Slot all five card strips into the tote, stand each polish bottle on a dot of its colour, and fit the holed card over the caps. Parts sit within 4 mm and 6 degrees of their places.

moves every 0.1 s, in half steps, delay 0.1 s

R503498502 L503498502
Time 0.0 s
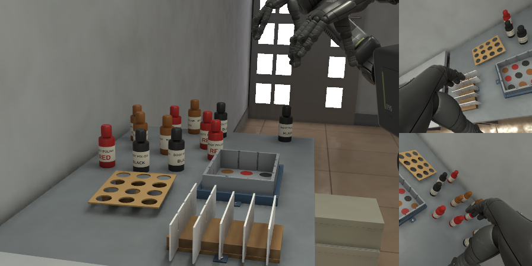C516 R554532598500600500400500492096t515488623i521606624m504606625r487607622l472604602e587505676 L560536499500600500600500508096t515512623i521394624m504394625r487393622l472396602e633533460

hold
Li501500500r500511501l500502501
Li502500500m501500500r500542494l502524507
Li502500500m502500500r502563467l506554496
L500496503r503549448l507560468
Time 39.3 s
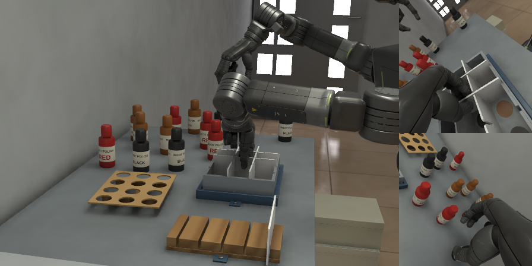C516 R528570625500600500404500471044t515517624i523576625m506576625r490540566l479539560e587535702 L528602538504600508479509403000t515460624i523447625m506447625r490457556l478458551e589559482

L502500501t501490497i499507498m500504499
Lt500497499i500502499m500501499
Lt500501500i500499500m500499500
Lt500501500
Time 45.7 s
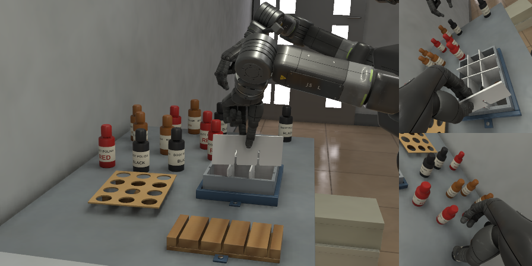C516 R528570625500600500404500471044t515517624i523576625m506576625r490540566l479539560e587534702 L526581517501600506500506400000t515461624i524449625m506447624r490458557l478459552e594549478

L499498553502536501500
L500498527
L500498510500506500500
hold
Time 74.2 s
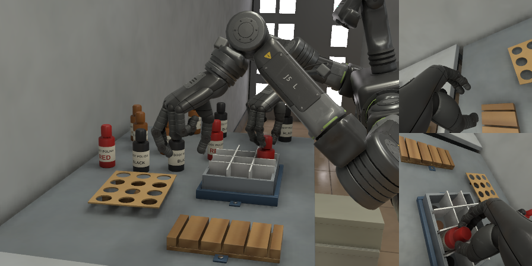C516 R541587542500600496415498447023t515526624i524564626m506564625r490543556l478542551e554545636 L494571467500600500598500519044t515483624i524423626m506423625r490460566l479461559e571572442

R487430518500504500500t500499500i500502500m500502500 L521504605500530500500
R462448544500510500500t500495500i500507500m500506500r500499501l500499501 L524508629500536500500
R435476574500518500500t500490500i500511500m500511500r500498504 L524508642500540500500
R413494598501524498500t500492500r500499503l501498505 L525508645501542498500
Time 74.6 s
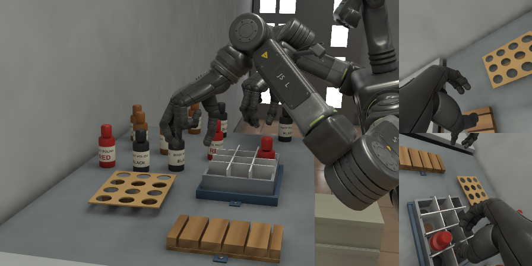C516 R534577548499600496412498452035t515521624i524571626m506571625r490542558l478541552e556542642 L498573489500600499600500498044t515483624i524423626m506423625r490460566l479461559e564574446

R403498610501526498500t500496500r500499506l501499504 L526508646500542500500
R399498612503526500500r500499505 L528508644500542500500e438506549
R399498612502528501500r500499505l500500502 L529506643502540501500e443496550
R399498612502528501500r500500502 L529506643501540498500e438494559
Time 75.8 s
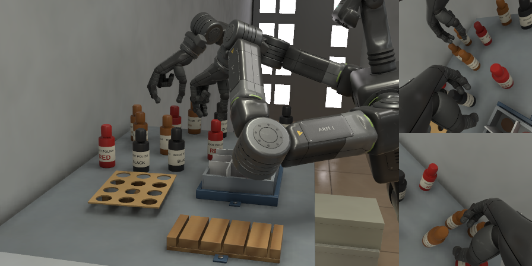C516 R472577614500600499400500506044t515517624i524576626m506576625r490540566l479540559e559549659 L510579574500600499565499424044t515483624i524423626m506423625r490460566l479461559e529577490

R402496607502526501500 L522508611502532501500e480498584
R415500592502522501500 L516514575502522501500
R430504575502518501500 L510520541502512501500
R456518548502512501500 L505518513
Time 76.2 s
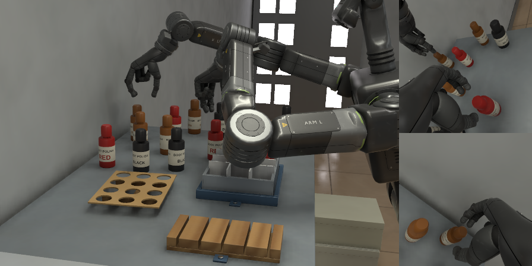C516 R456578631501600499402501520044t515517624i524576626m506576625r490540566l479540559e554550647 L512583588500600499554500416044t515483624i524423626m506423625r490460566l479461559e526577502

R479530519 L503508502
R495526504
R502514501502502501500
hold
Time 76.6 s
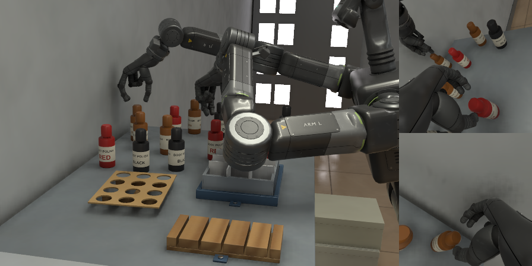C516 R454583632500600500402500521044t515517624i524576626m506576625r490540566l479540559e553552644 L512583588500600500554500416044t515483624i524423626m506423625r490460566l479461559e526578502

hold
hold
hold
R504496498
R505496496
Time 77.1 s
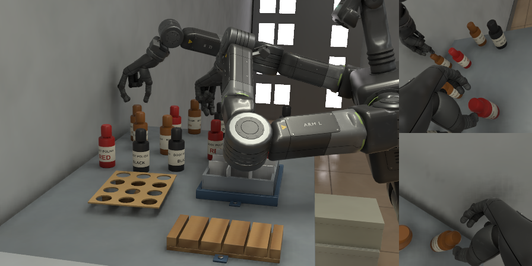C516 R454583632500600500402500522044t515517624i524576626m506576625r490540566l479540559e553552644 L512583588500600500554500416044t515483624i524423626m506423625r490460566l479461559e526578502

L501498498
hold
hold
hold
Le501494496
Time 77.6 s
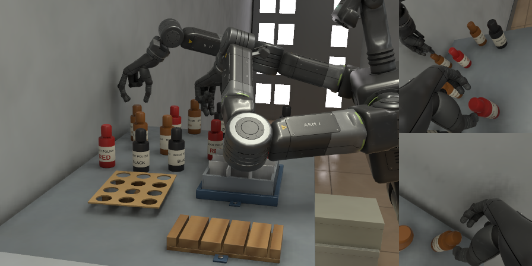C516 R454583632500600500402500522044t515517624i524576626m506576625r490540566l479540559e553552644 L512583587500600500554500416044t515483624i524423626m506423625r490460566l479461559e526578502

Le500476486
L503496500e503460475
Le504454471
Le503464478
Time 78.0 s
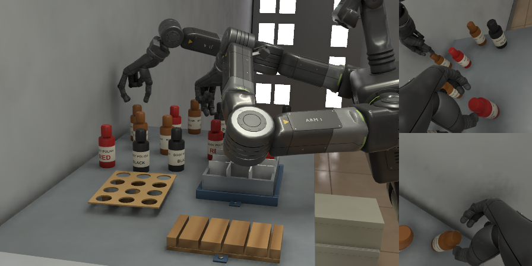C516 R454582632500600500402500522044t515517624i524576626m506576625r490540566l479540559e553552644 L512583587500600500554500416044t515483624i524423626m506423625r490460566l479461559e527572498

hold
R504498501
hold
hold
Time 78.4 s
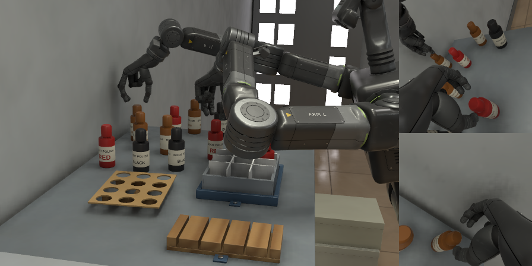C516 R454583632500600500402500522044t515517624i524576626m506576625r490540566l479540559e553552644 L512583587500600500554500416044t515483624i524423626m506423625r490460566l479461559e527570497

hold
L504516501500502500500t500496500i500504500m500503500
L504532501t500494500i500506500m500505500
L504540498i500506500m500505500
L501530498t500496500i500506500m500505500
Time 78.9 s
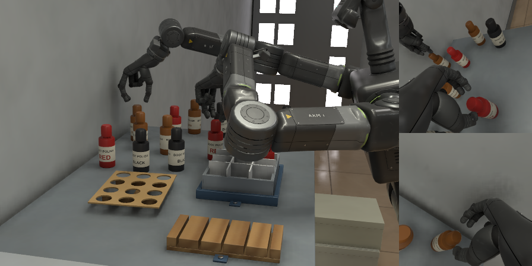C516 R454583632500600500402500522044t515517624i524576626m506576625r490540566l479540559e553552644 L513587588500600500553500415036t515478624i524428626m506427625r490460566l479461559e527573496

L503518500t500497500i500506500m500505500
Lt500497500i500507500m500505500
Lt500496500i500507500m500505500
Lt500496500i499507500m500505500
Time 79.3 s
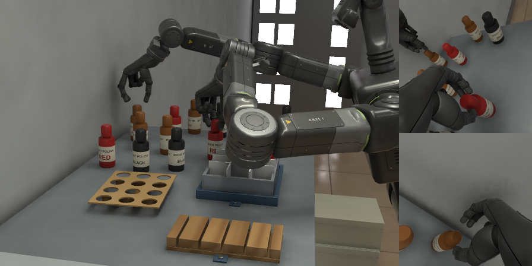C516 R454583632500600500402500522044t515517624i524576626m506576625r490540566l479540559e553552644 L513590587500600500553500415024t515475624i524436626m506434625r490460566l479461559e527574495

Lt500501500i499501499m500505500
L503494500m500506500
L503478500t500492499i499506499m500502499
L502456497t501481495i499511497m499505497r500499498l500499498
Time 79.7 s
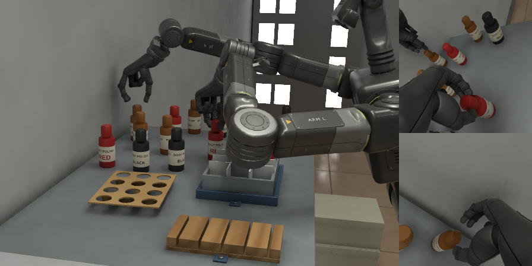C516 R454583632500600500402500522044t515517624i524576626m506576625r490540566l479540559e553552644 L513590587500600500553500415024t515477625i524437625m507438626r490460566l479461559e527574495

L505420479t501478494i499512497m499506496r500500497l501499497
L508400454500500500500t502480494m500507496r500500497
L514408412t503479494i497512496m500509496r500500497l501499498e520458441
L518436378t503476492i497513495m500511495r500500497l500500498e533480405
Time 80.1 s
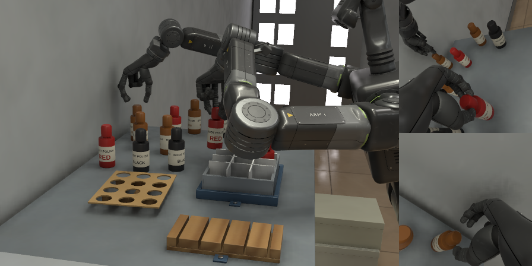C516 R454583632500600500402500522044t515517624i524576626m506576625r490540566l479540559e553552644 L514574579500600500553500415020t514473624i525440626m506437625r490460562l479460556e528566491

L521468356t504474491i497515494m499512495r500500497l500500498e547504381
L523486347r500500497l500500498e561518376
L522492344l500499498e575522374
L524494345r500499498l500499498e588522376
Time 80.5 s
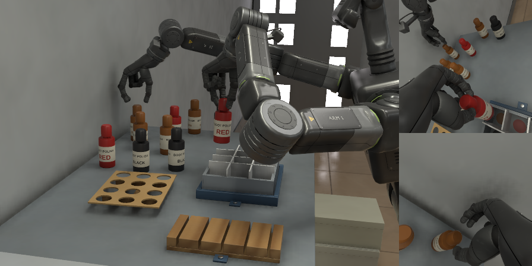C516 R454583632500600500402500522044t515517624i524576626m506576625r490540566l479540559e553552644 L518570555500600500553501415019t515473624i525440626m506437625r490460559l479460553e540567468

L524496352e596518389
L522496361e602510401
L518494388r499499499l500499499
L513496423
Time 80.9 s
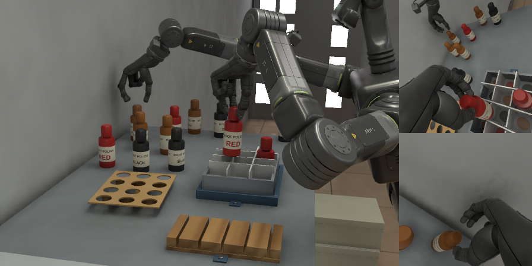C516 R454582631500600500402500522044t515517624i524576626m506576625r490540566l479540559e553552644 L523569525500600500553501415019t515473624i525440626m505437625r490459557l478459552e559570449

L507496463
Lr500499499
hold
hold
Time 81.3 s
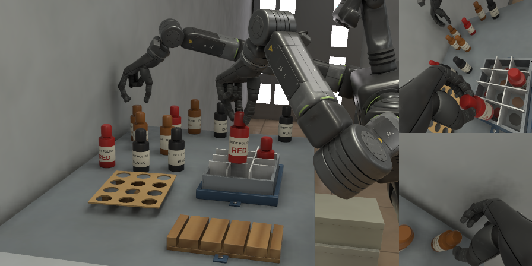C516 R454583632500600500402500522044t515517624i524576626m506576625r490540566l479540559e553552644 L523569520500600500553500415019t515473624i525440626m505437625r490458556l478458551e563570447

hold
R504516501t500505500i500494500m500495500 L504502501505500496500
R504534501499500502500 L504504501509500491500
R504544501t500505500i500494500m500495500 L504510501507498493500
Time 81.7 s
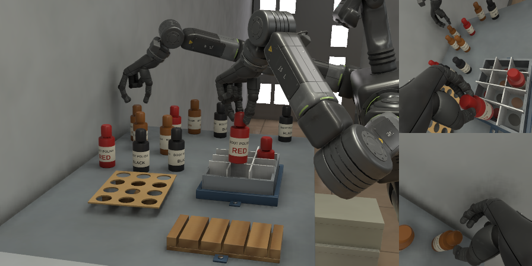C516 R454586632500600500402500522036t515520624i524572626m506572625r490540566l479540559e553554646 L524570520502600503553501415019t515473624i525440626m505437625r490458556l478458551e564570446

R503532500t500505500i500494500m500495500 L503512502
R503518500t500504500i500494500m500495500 L503528502t504475491i496516494
Rt500504500i500494500m500495500 L504544501
Rt500505500i500494500m500495500 L503566500
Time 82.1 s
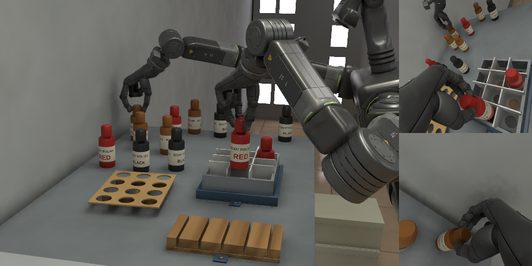C516 R454590631500600500402500522024t515526625i524564626m506566625r490540566l479540559e553556648 L524577521504600504554502416019t515473624i524440626m505437625r490458556l478458551e568571444

R504498501t500505500i500494500m500495500 L503576500
Rt500500499i500498500m500495500 L502566501
Rt501507498i499496498m500498498 L503546502
Rt502518495i498492497m500494497r500500497l500500498 L503522502
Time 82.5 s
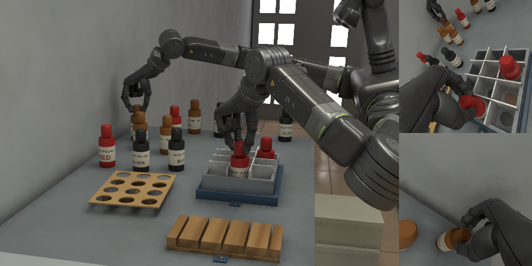C516 R454590631500600500402500522022t515525624i524561626m506563626r490540566l479540559e553556648 L524588521504600504554501416019t515473624i524440626m505438625r490458556l478458551e575572440

Rt503527492i498488496m500491496
Rt503527491i498486495m500489495r500500497l500500497 L502498501
Rr500500497 Lm501510496
Rm499488495l501500498
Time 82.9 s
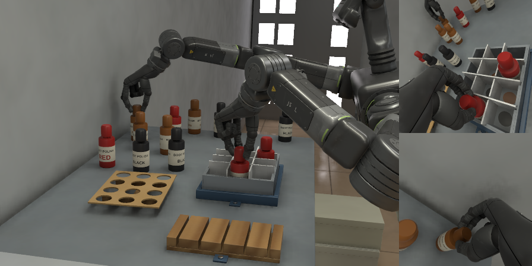C516 R454590631500600500402500522019t515528624i525561626m506563625r491540562l479540556e553556648 L524589521504600504554502416019t515473624i524440626m506438625r490458556l478458551e576572440

Rr500500497l501501498
Rl500500498
R502498504r499500497l500500498
hold
Rr500501498l500501498
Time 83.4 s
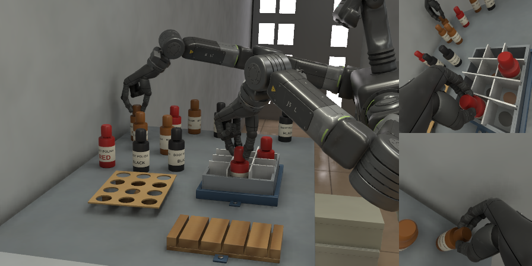C516 R454590632500600500402500522019t515528624i525561626m506563625r490540559l479540553e553556648 L524589521504600504554502416019t515473624i524440626m507437625r490458556l478458551e576572440

hold
hold
R508480499i496485495r499501499l500501499 Lt502487497i498509497m500505498
R515458496 L502494501t500501500i500501500m500501500
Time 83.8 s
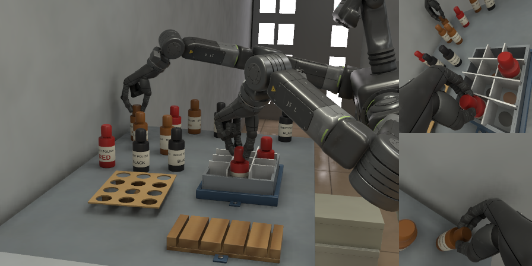C516 R454589631500600500402500522019t514528624i524562626m505563625r490541557l478542551e553556648 L524589521504600504554502416020t515474624i524440626m507437625r490458556l478458551e576572440

R527420492 L502482501i500499500m500499500
R538394488r500502499 L503464500t500501500i500498500m500498500
R551380477500498500500 L499432494500494500500t500501500i500498500m500498500
R558384463500494500500 L493408485500486500500t500502500i500497500m500497500
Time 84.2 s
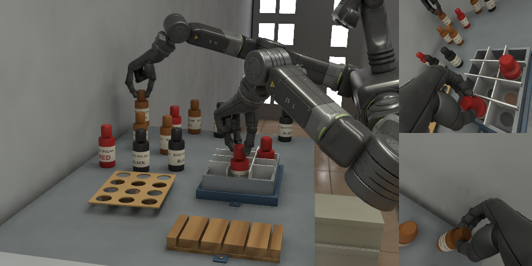C516 R462570628499600500402500521019t514528624i523562626m505563625r490543556l478542551e556547650 L523581520503600504556502417025t515476624i524437626m507435625r490458556l478458551e573572441

R568400443500488500500 L478406465500470500500t500506500i500489500m500492500r500500503l501502502
R576418424500484500500 L466424444497454500500t500508500i500486500m500489500r500501504l500501502
R587444402498480499500 L456454427496438499500t500505500r500503504l500502506
R590468390500476497500 L451480421494432501500i500496499r500501505l500501504
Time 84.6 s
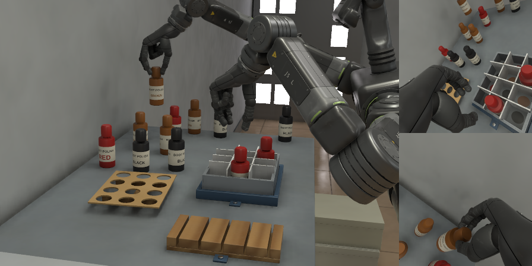C516 R474557616499600500401499512019t514528624i523562626m505563625r490543556l478542551e561538653 L518569511503600504575501433043t515483624i524424626m507425625r490459560l478460554e569570443

R590486383500472497500 L447498416494428501500r500501504
R589494382500472500500 L447502416496428502500r500499503l501500502
R588498379500472500500 L447504416494428501500r500500502
R591500378498472499500 L448504417494428501500r500500502l500500502
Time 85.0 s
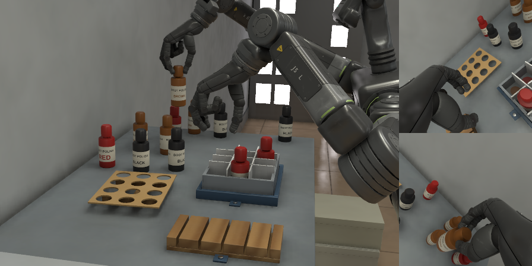C516 R491556594499600500400499495019t514528624i523562626m505563625r490543556l478542551e562536653 L508569494501600503597500474044t515483624i524424625m507423625r490459564l479461558e572570442

R589498377498472499500 L451502421494432501500
R589498382498472499500 L455502429496438502500l500500501
R590496380500472500500 L464502447496452502500e489498505
R589498382500472500500 L478502465497468500500
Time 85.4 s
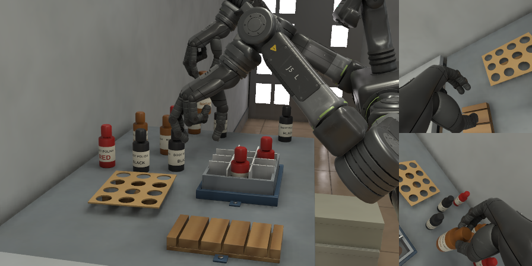C516 R507556571500600500403500477019t514528624i523562626m505563625r490543556l478542551e561534646 L499570480500600501599500515044t515483624i524424625m507423625r490460566l478461559e570570443

R590498380498472499500 L492500484497484500500
R589496382498472499500 L499498494
R589496382498472499500e512458428
R587498380500472500500e533432425
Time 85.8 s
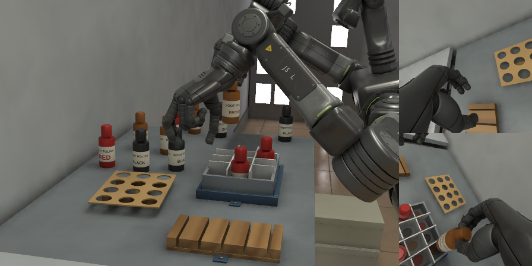C516 R524556548500600500409500459019t514528624i523562626m505563625r490543556l478542551e560529634 L497571478500600500598500522044t515483624i524424625m507423625r490460566l478461559e570569443

R576510399500478500500e543428435
R562524419500482500500e536446445
R541542448498488499500e524470466 L502498504
R525552469498492499500e516482477
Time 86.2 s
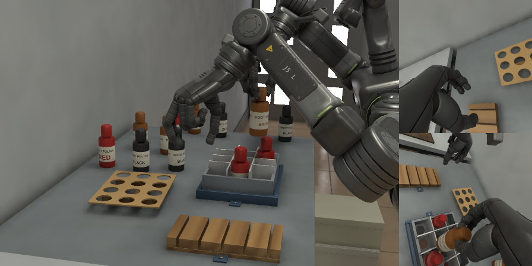C516 R537562531500600501415500447019t514528624i523562626m505563625r490543556l478542551e568518624 L498571478500600500598500522044t515483624i524424625m507423625r490460566l478461559e569569443

R511552488e504496491
R505542496499498502500e496504495
R503524500e495506497
hold
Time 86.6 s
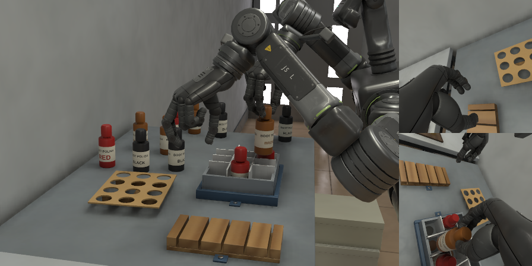C516 R538569530500600500416500446019t514528624i523562626m505563625r490543556l478542551e568518623 L497570478500600500598500522044t515483624i524424625m507423625r490460566l478461559e569569443

hold
hold
R503496502
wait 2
L502496504
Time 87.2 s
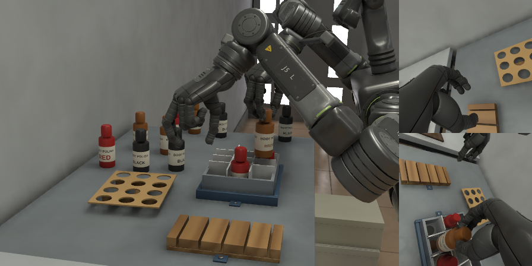C516 R538569530500600500416500446019t514528624i523562626m505563625r490543556l478542551e568518623 L498570478500600500598500522044t515483624i524424625m507423625r490460566l478461559e569569443

hold
hold
hold
R504500501496500499500
R506506502493500500500
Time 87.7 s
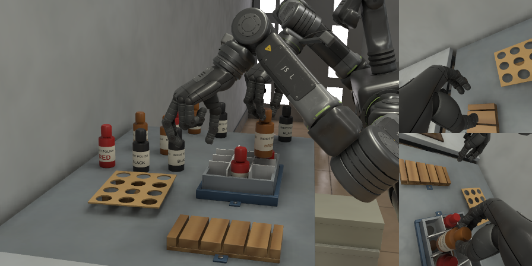C516 R538570529500600499416499446019t514528624i523562626m505563625r490543556l478542551e568518623 L497570478500600500598500522044t515483624i524424625m507423625r490460566l478461559e569569443

R506510502
R503514502
R502528501
R502546501
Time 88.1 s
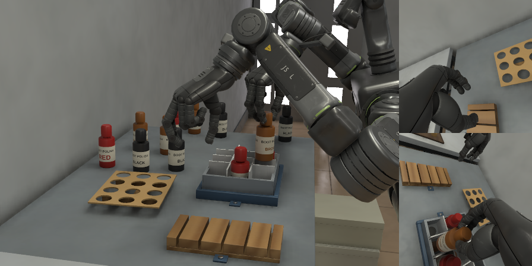C516 R538573529500600497416498446019t514528624i523562626m505563625r490543556l478542551e567519624 L497570478500600500598500522044t515483624i524424625m507423625r490460566l478461559e569569443

R502566501
R503576502e476532493
R503568502e469542495
R504550501t502525491i498484494m500489495e473538496
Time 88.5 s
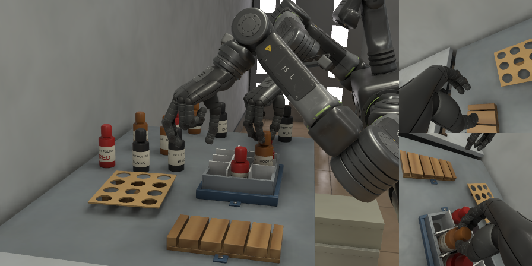C516 R538586530500600497416498446019t514528624i523562626m505563625r490543556l478542551e563525623 L497570478500600500598500522044t515483624i524424625m507423625r490460566l478461559e569569443

R502524501
hold
hold
hold
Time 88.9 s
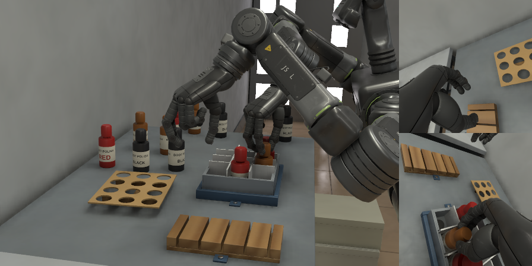C516 R538589529500600497416498446018t513528624i524561626m505563625r490543556l478542551e561527623 L498570478500600500598500522044t515483624i524424625m507423625r490460566l478461559e569569443

hold
Rt502513497i498492498m500494498 L498498516500504500500
R503492502t501500500i500499500m500499500 L493500537500508500500
R503478502t500499500i500501500m500501500 L482502573500514500500
R503462502t500499500i500502500m500502500 L474504602500520500500
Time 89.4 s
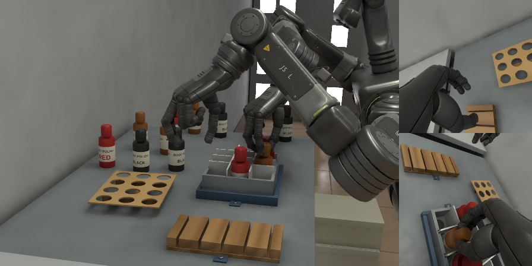C516 R538589530500600497416498446021t514526625i525562626m505563625r490543556l478542551e561527624 L496571482500600500598500518044t515483624i524424625m507423625r490460566l478461559e565570445

R501440508t500499500i500502500m500502500 L467506626500526500500
R501432520500502500500t500498500i500502500m500503500 L467506633500528500500
R496446551500508500500t500493500i500510500m500508500r500498503l500498502 L467506636500528500500e424500569
R489472588500512500500t501491500i499513499m500510500r500497504l501498503 L466506638500530500500e428498574
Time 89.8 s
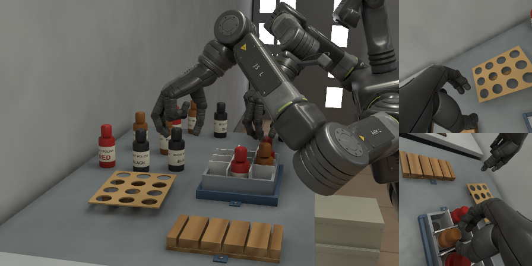C516 R538579532500600497415498447026t514524625i525565626m505567625r490543556l478542551e564523628 L490572505501600500600499502044t515483624i524424625m507423625r490460566l478461559e550570457

R485492622500516500500t501494500i499510499m501508500r500498506l501498506 L465508639499530502500e432498579
R482498639500518500500 L465508639500530503500e437500585
R482498647503518500500i500501500 L465508639502528501500e441500590
R480498645503518500500r500500502l500500502 L466506635502528501500e449498593
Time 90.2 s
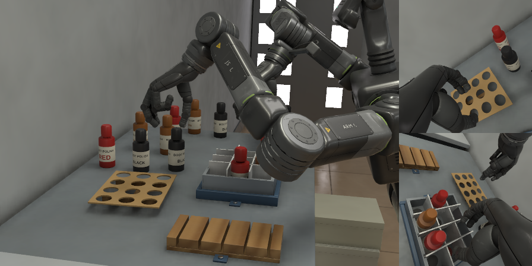C516 R534577558499600497410498457044t514517625i524577625m506576625r490540563l479539557e568523649 L481574534500600500598500480044t515483624i524424625m507423625r490460566l478461559e537570473

R480500645503518500500r500500502l500500502 L465508637500528500500e452496599
R479498647501520498500r500500502 L463506638502530501500
R482500647501520498500r500500502e556530604 L465508639502530501500
R482498647501518498500e564530597 L466508638500530503500
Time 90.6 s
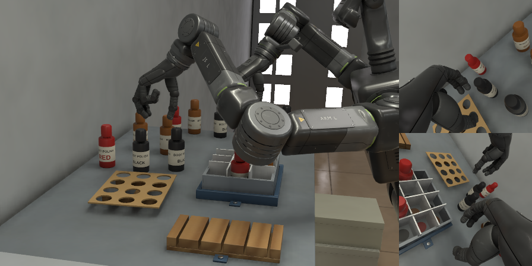C516 R530577582500600497405499468044t515517625i524577625m506577625r490540565l478539559e577528670 L474576557501600500593499464044t515483624i524424625m507423625r490460566l478461559e528569492

R482498647503518500500 L466508638500528503500
R482498647503518500500 L465506637500528503500
R480498645503520500500 L465506637502528501500
R479498647503520500500e565540563 L464508634502528501500
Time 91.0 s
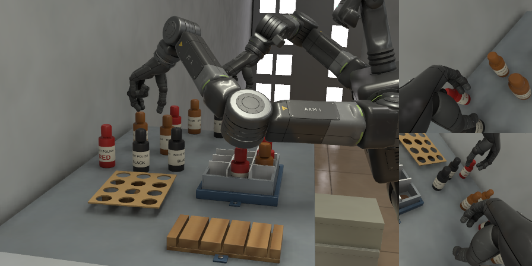C516 R525577613500600498402500481044t515517625i524577625m506577625r490540566l479539559e589535686 L466578586501600500584499445044t515483624i524424625m507423625r490460566l478461559e525566515

R480498645503518500500e565536553 L468508625502526501500
R481498638502518501500e559534544 L472508605500522503500
R484502616502516501500 L482514571500516503500
R487510591502512501500 L490518535
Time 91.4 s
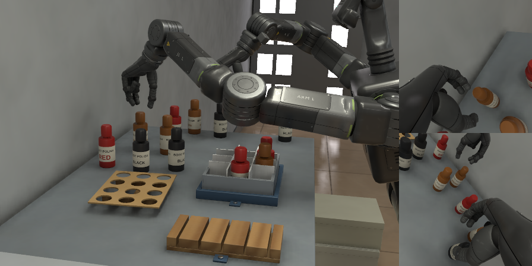C516 R521577637500600499400500491044t515517625i524577625m506577625r490540566l479539559e601542696 L460580606501600499575499434044t515483624i524424625m507423625r490460566l478461559e528560538

R495524553503508500500 L495516507
R497530522 L498508496
R499522502
R501508498
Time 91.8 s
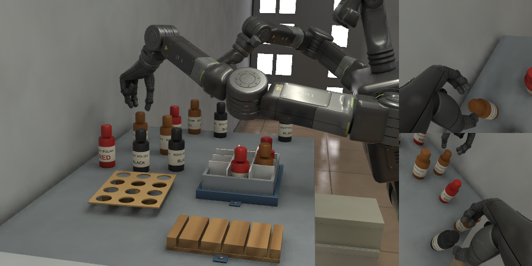C516 R519582646500600500400500496044t515517625i524577625m506577625r490540566l479539559e603546698 L459583608500600500574500433044t515483624i524424625m507423625r490460566l478461559e529561539

hold
hold
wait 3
R501498496 L502498494
R500498493
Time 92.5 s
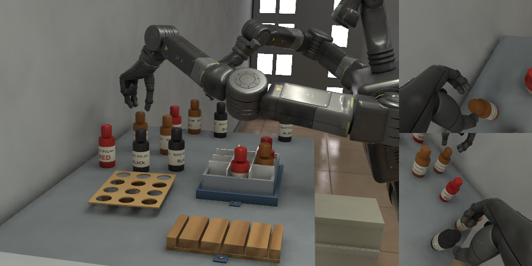C516 R519583646500600500400500496044t515517625i524577625m506577625r490540566l479539559e603546698 L459583609500600500574500433044t515483624i524424625m507423625r490460566l478461559e529561539

L502498494
hold
hold
hold
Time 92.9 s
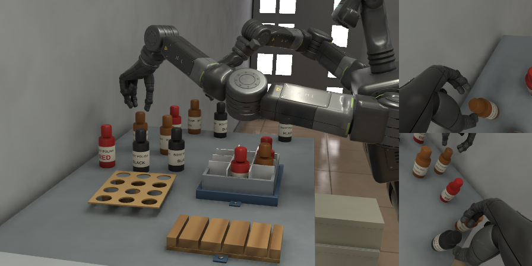C516 R519583646500600500400500496044t515517625i524577625m506577625r490540566l479539559e603546698 L459583608500600500574500433044t515483624i524424625m507423625r490460566l478461559e528561539

L503516495t500496500i500503500m500504500e496506492
L503534495501502498500t500495500i500504500m500505500
L503542495t500495500i500504500m500505500
L504534498t500496500i500504500m500505500
L502518497t500496500i500504500m500505500
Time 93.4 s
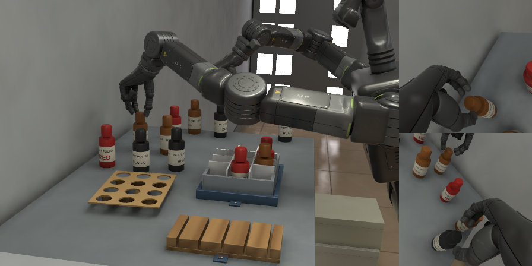C516 R519583646500600500400500496044t515517625i524577625m506577625r490540566l479539559e603546698 L459590608501600500573500432033t515478624i524429625m507430625r490460566l478461559e527565536

L502506497t500496500i500504500m500506500
Lt500496500i500504500m500506500
Lt500496500i500504500m500506500
Lt500500499i500504501m500501500
